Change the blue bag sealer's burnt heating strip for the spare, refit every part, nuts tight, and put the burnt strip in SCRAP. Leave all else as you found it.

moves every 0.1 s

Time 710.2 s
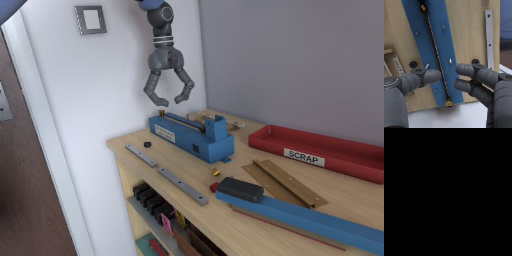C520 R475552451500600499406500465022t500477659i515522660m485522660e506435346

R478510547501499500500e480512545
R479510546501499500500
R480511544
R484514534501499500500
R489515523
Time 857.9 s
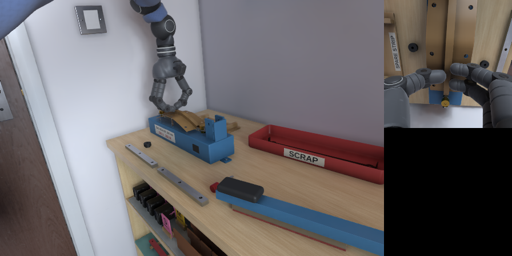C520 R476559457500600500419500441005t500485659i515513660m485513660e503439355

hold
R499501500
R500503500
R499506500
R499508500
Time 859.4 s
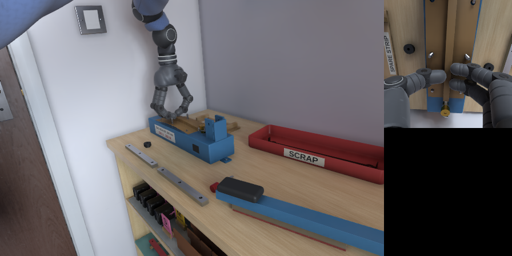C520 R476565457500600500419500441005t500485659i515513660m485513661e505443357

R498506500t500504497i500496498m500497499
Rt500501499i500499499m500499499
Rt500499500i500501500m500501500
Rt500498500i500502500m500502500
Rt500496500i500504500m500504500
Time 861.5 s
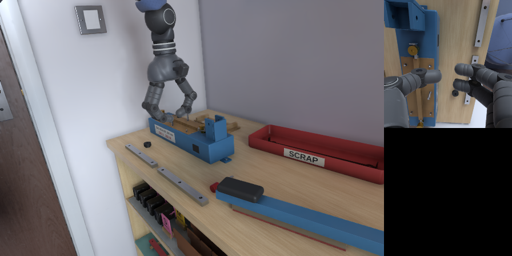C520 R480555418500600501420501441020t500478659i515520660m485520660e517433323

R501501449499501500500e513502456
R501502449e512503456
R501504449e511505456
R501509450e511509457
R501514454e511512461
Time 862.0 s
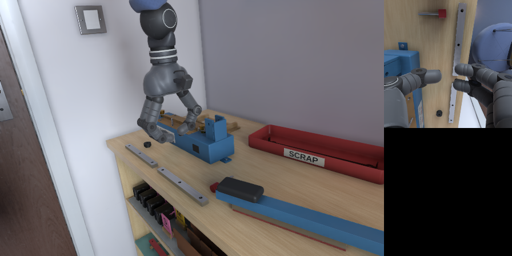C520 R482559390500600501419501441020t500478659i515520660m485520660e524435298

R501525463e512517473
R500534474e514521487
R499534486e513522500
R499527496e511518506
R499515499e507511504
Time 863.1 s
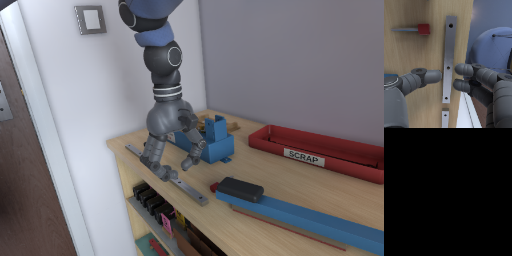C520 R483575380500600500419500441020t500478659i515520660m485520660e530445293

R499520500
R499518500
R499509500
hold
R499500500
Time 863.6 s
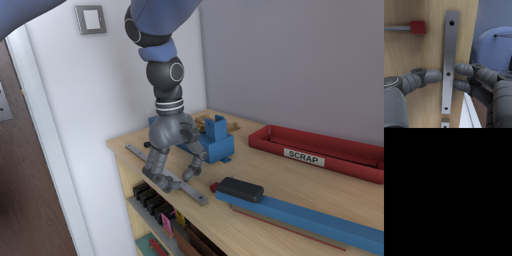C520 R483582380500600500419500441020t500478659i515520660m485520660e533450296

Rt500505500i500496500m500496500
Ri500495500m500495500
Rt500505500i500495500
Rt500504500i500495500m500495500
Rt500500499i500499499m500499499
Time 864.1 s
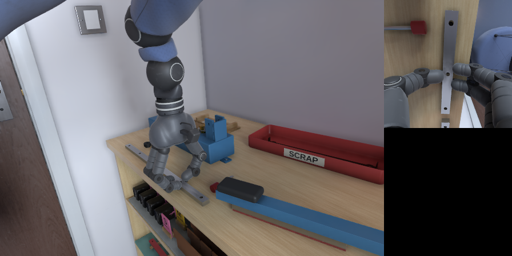C520 R483582380500600500419500441012t500482659i515516661m485516660e533450296

Rt500502498i500498498m500498499
R499499500t500503497i500497498m500497498
R499496500t500504498m500497499
R498493500
R498489500i500496499e497494495
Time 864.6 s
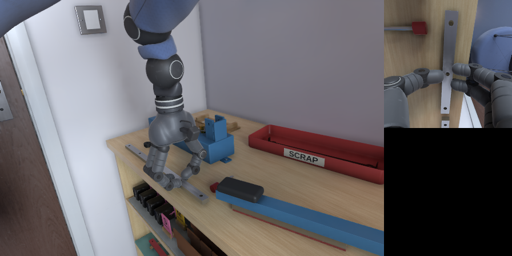C520 R483581380500600500419500441011t500482659i515516660m485516660e533450295

R499487500t500505498m500496499e496492494
R499484501
R499484501t500506497i500495498m500495498
R499489500
Rt500508496i500494497m500494497
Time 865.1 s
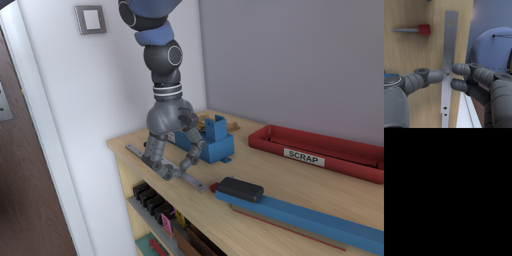C520 R483575380500600500419500441011t500482659i515516661m485516660e530445293

hold
hold
R498485502t500509495i500493497m500493497
R499472506
R500465518e489482502
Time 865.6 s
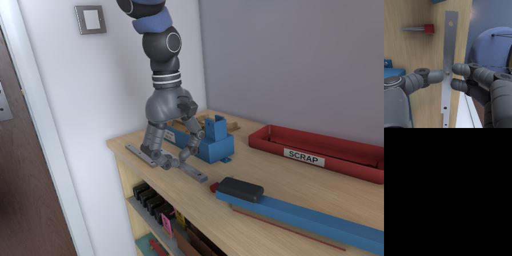C520 R483567382500600500419500441011t500482659i515516661m485516661e529442291

R501466531t500509494i500492496m500492496e487481516
R503469543e488484528
R504475548e489488535
R504480550e489491539
R504482551e488493540
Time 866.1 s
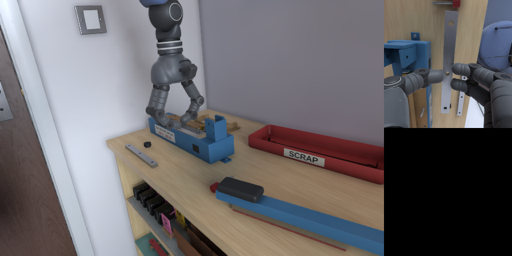C520 R484553407500600499419499441011t500482659i515516661m485516661e521433307

R504483552
R503484552500500499500
R504487552
R504489553e484499543
R504491553e482501543
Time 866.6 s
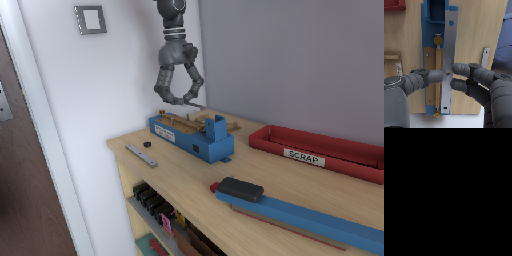C520 R486546436500600498419499441011t500482659i515516661m485516661e511431331

R504496552e482504544
R503509546
R503522538
R502530522
R500528508501499499500
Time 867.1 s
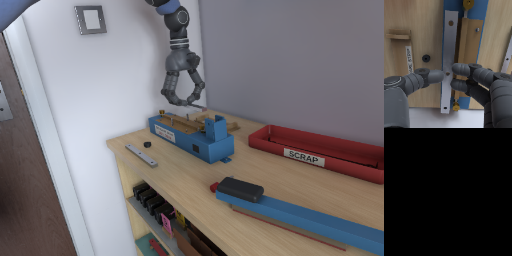C520 R487556456500600498419499441011t500482659i515516661m485516661e505437351

R498517500
R498505499
hold
hold
R499501500
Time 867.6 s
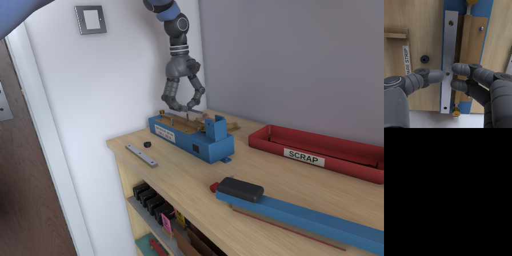C520 R487559456501600499420500441011t500482659i515516661m485516661e506440352

R500503499500501500500
R499505499
R499506500
hold
hold
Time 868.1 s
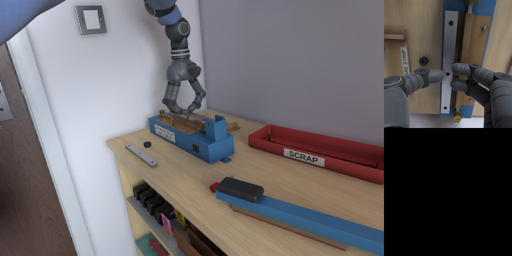C520 R487562455501600499419500441011t500482659i515516661m485516661e507442353

hold
hold
R499502500
R499505500
R498507500
R498506500
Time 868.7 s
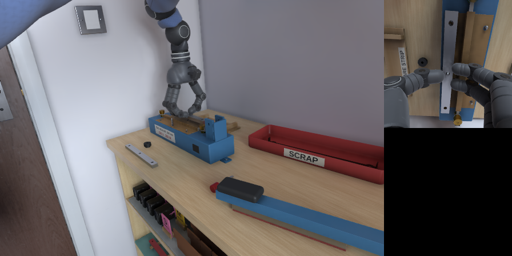C520 R487564455500600499419500441011t500482659i515516661m485516661e508443353

R498506500
R499506500t500507496i500494498m500494497
Rt500502499i500498499m500498499
Rt500499500i500501500m500501500
Rt500498500i500503500m500502500
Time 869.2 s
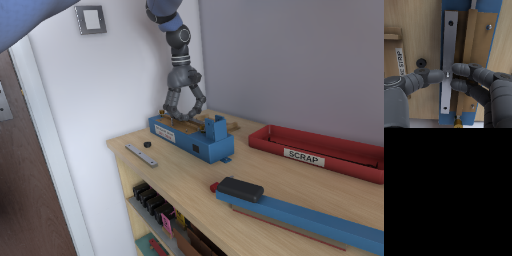C520 R487567455500600499419500441011t500482659i515516661m485516661e509445354

Rt500497500i500504500m500504500
Rm500503500
hold
hold
hold
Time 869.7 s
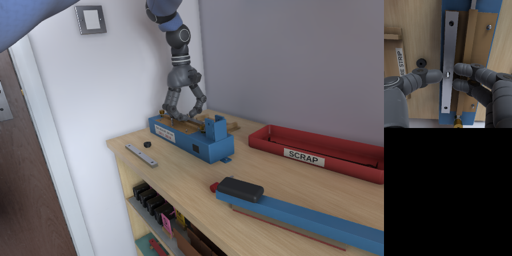C520 R487566455500600499419500441017t500479660i515519661m485519661e509444354

hold
R498490500e496494500
R496481499
R485478491t500501499i500500499
R473481481t500499499i500502499m500502499
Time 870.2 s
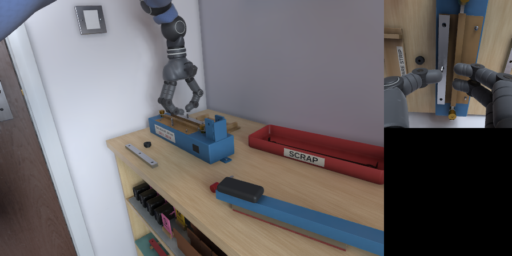C520 R483560452501600499419500441017t500479659i515519660m485519661e507440351

R465487474
R460494471i500501500e504494485
R457499471500499501500e503495488
R456501471e504498490
R457506470e505501493
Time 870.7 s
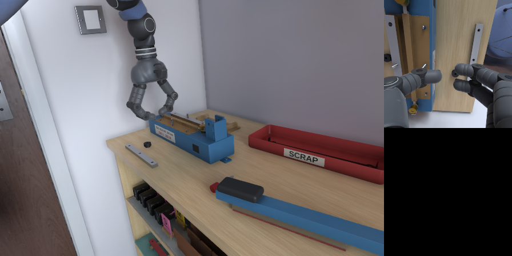C520 R462558435501600500420501441020t500478659i515521660m485521660e509435343

R459511471e505505497
R466522476e507512504
R475532483500500501500e509519510
R486533491e509521512
R494528497e508519510
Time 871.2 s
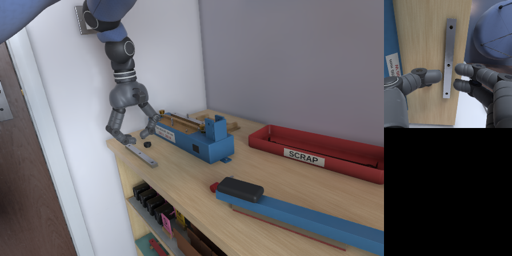C520 R449572425501600500420500441020t500478659i515521660m485521660e511441346

R498516499
hold
hold
hold
R499510501
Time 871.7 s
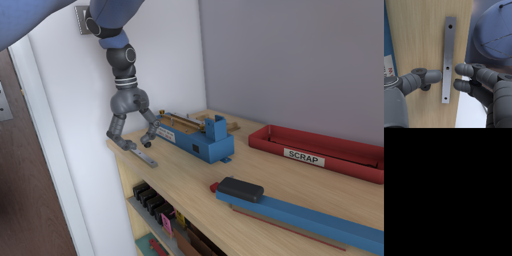C520 R449575425500600500420500441020t500478659i515521660m485521660e512444348

R499521502
R499519501
R499509500
R498502499
hold
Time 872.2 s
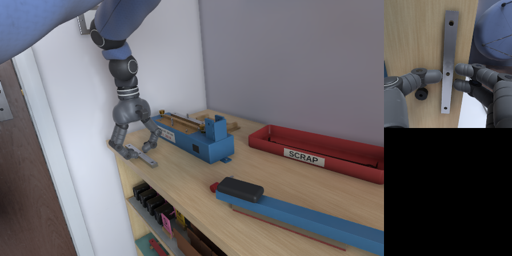C520 R449582425500600500420500441020t500478659i515521660m485521660e514449351

hold
Rt500505500i500496500m500496500
Ri500495500
Rt500505500i500495500m500496500
Rt500504500i500495500m500496500
Rt500498500i500499500m500496501
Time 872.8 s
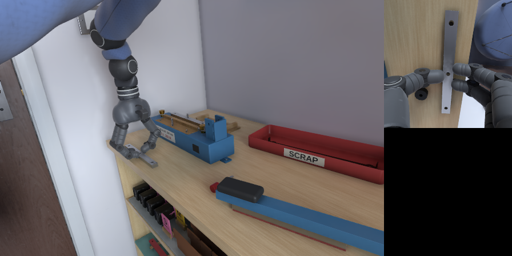C520 R449582425500600500420500441012t500483659i515517661m485517660e514449351

Rt500500499i500498499m500499500
Rt500504497i500496498m500498498
Rt500507496i500494497m500496497
Rt500508496m500495497
R499496501t500509495i500492496m500494497
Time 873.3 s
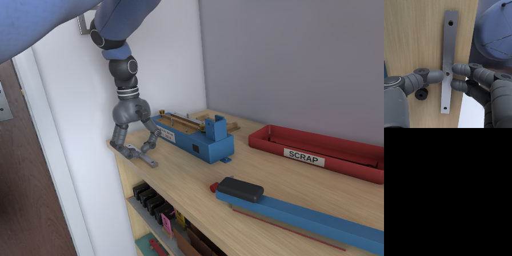C520 R449582425500600500420500441011t500482659i515516660m485516660e514449351

R499493501
R499490500
R499487499
R499484500e497490494
R499484501e496490495
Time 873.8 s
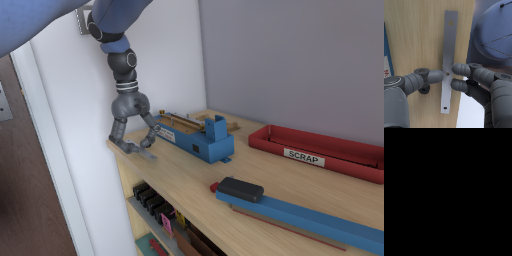C520 R449577425500600500420500441011t500482659i515516660m485516660e513445348

R498490501
R498496500
hold
hold
R501487502
R505476505
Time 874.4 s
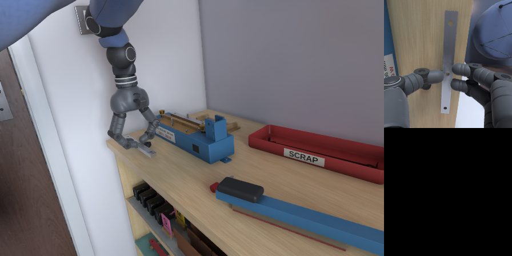C520 R450573426500600500420500441011t500482659i515516660m485516660e512443347

R515472512
R525474520499500500500e495489495
R532476525e493490498
R533478527e494493501
R533481526500500499500e494495505
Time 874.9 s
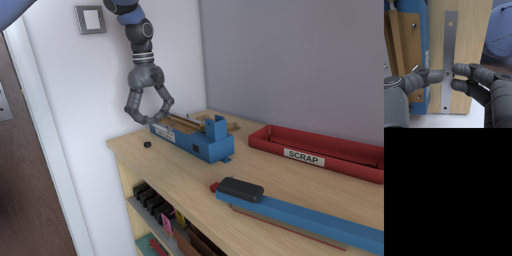C520 R463559437499600499420499441011t500482659i515516660m485516660e509437344

R532485525e494497508
R524497519e497503509
R515508512500501499500
R506507505
R501501501
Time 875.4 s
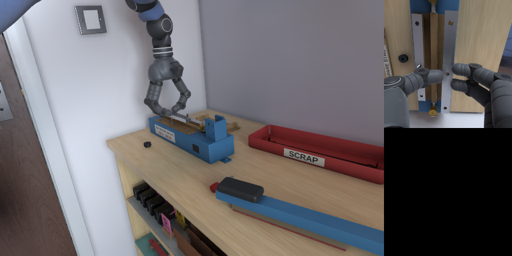C520 R475559446500600499419499441011t500482659i515516660m485516660e508438347

hold
R498499500
hold
hold
R499501500
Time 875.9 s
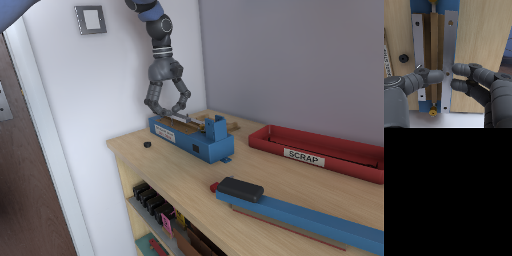C520 R475559446500600499419500441011t500482659i515516660m485516660e508438347

R498504500
R498506500
R498507500
R499504500
hold
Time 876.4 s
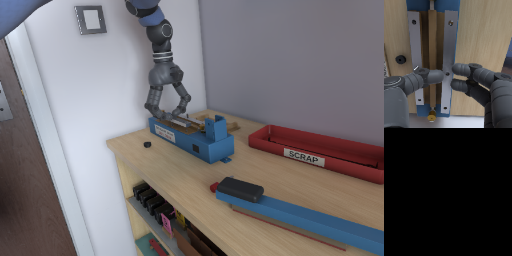C520 R475562446500600499419500441011t500482659i515516660m485516660e509440348

hold
hold
R498501500
R499504500m500495499
R499506500
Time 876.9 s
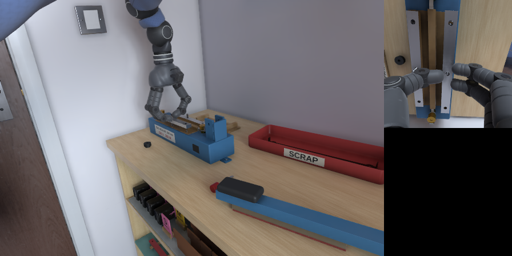C520 R475563446500600499419500441011t500482659i515516660m485516660e509440349

R499506501
R499505501
R499505500t500507496i500493497m500496498
Rt500502499i500498499m500499499
R498500500t500499500i500501500m500501500
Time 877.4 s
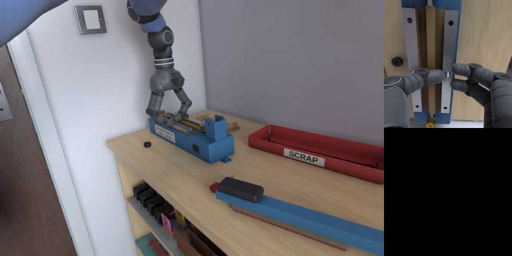C520 R475566446500600499419500441011t500482659i515516660m485516661e510442350

Rt500498500i500502500m500502500
Rt500497500i500503500m500503500
Rt500498500m500503500
hold
hold
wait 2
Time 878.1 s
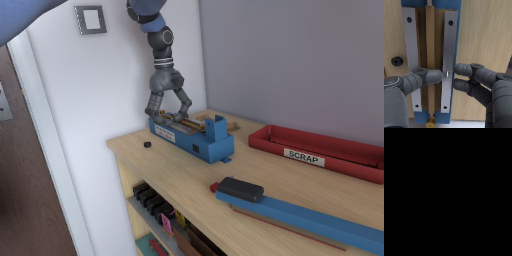C520 R474566446500600499419500441017t500480659i515519661m485519661e510442350

R499490500
R500481501500501499500
R505478504500510499500
R510481508500519500500t500497500i500504500m500503500e498498501
R513487511500524501500t500495500i500505500m500504500e500503503
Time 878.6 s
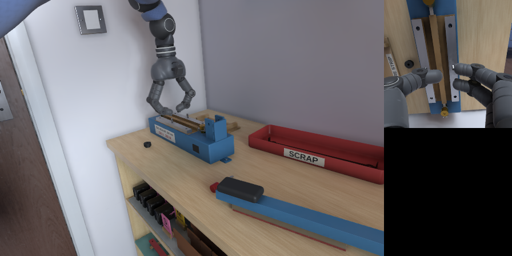C520 R478558449500600499409500458020t500478659i515520661m485520661e509439348

R515492512500527500500t500496500
R516496512500528500500
R515497512500528500500e502509507
R515498511500528499500e494498508
R515497511500528499500e494498508
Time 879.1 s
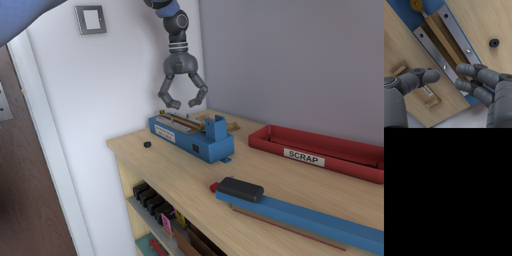C520 R487556456499600499401500510025t500475659i515523661m485523661e508442351

R515497511500528499500e500507507
R516500511500528499500m500501499e505515508
R516503512501528499500e504513509
R515504512501527499500e496503509
R515508512500527499500e496506511
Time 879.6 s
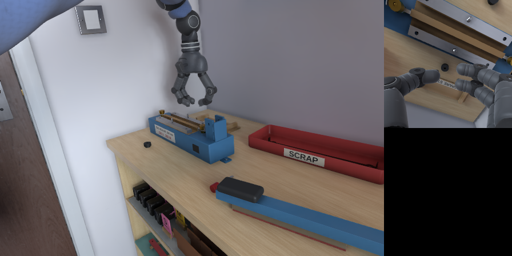C520 R496558462500600499420500560026t500475659i515523661m485524660e508445355

R514513511500527500500e503517512
R512527509501522500500e510526511
R508538506501515499500
R503536503500507499500
R500527501500502499500
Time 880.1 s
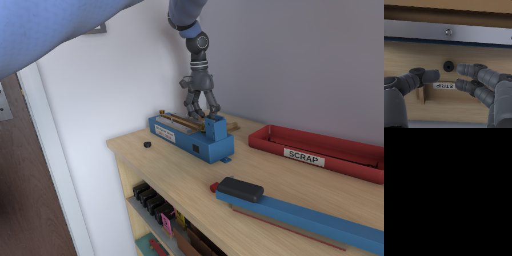C520 R501574466499600499441500581026t500475659i515523661m485524660e511457361

R498514500
hold
hold
hold
R499510500
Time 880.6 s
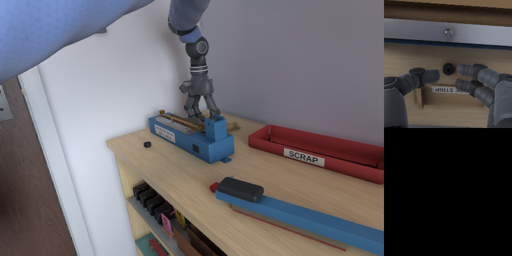C520 R501577466500600500441500581026t500475659i515523661m485524660e512459361

R499520500
R499518500
R499509500
hold
hold
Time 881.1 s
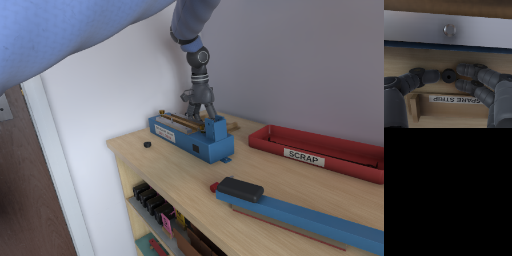C520 R501584466500600500441500581026t500475659i515523660m485524660e514464362

R499499500t500505500i500495500m500496500
Rm500495500
Rt500505500i500494500
Rt500503500i500495500m500495500
Rt500503500i500495500m500495500
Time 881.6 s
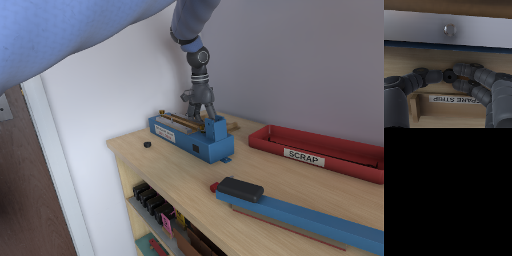C520 R501584466500600500441500581015t500480659i515517661m485518660e514464362

Rt500498499i500500499m500495500
Rt500499499i500499499m500499500
Rt500502498i500498498m500500499
Rt500504498i500497499m500500499
Rt500503499
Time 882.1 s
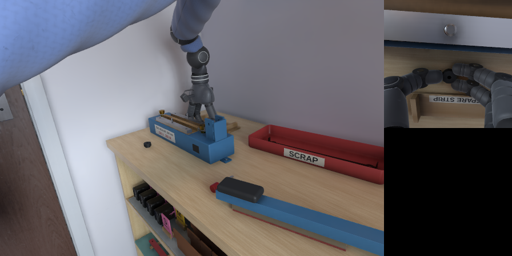C520 R501584466500600500441500581014t500480658i515516660m485517660e514464362

Rm500498499
R498496500i500497499e498498501
R499492500t500503499
R499489500
R499488500i500497499
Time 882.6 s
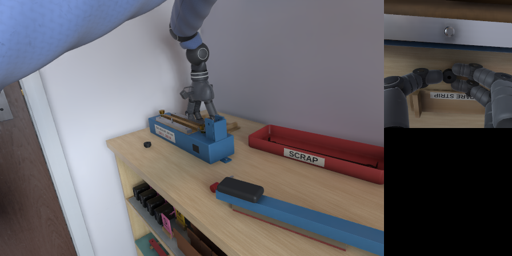C520 R501581466500600500441500581013t500481658i515516660m485516660e513461362

R499486500m500498499
R499484500
R499489501i500496498
R498495501
R498499500m500497499
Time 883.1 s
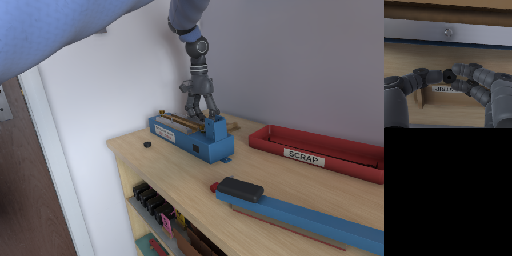C520 R501576466500600500441500581013t500481658i515516660m485516659e512459361

Rt500503499
R499497500
R499486500
R498474499e495487497
R494463496t500504499i500496498e493480493
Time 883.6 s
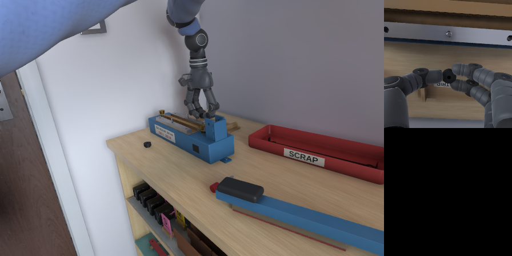C520 R500569466500600500441500581013t500481658i515516660m485516659e511455360

R488459492e494478490
R477468484e498482485
R469482478e498481483
R473499480e496484489
R481509487e499494495
